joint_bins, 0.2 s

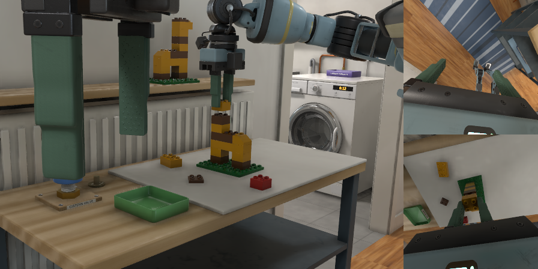R joints 136 74 -94 95 -85 100 -127, 484 -480 963, 0 0 -100, -53 -85 0, 30. L joints -5 127 49 107 120 -87 42, 464 317 1042, 0 0 -100, 0 -100 0, 110. Torso joints 354. Base. Camera 354 602 1103, 16 -97 -20, -99 -16 3

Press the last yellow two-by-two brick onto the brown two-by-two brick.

125 129 127 129 127 125 128 0 128 128 128 128 128 128 128 255 128 128 128 128
